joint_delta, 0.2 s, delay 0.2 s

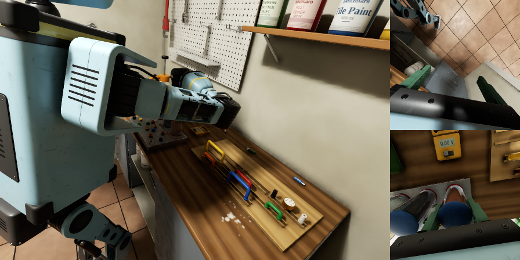R joints 80 38 -71 105 -104 99 93, 445 -176 125, -1 0 -100, -49 -87 0, 59. L joints -12 69 41 134 86 -114 32, 253 447 198, 0 -1 -100, 0 100 -1, 110. Torso joints 502. Base. Camera -287 -562 538, 81 31 -50, 42 -90 12

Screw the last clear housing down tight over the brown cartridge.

R509498504497513511492518 B500500500
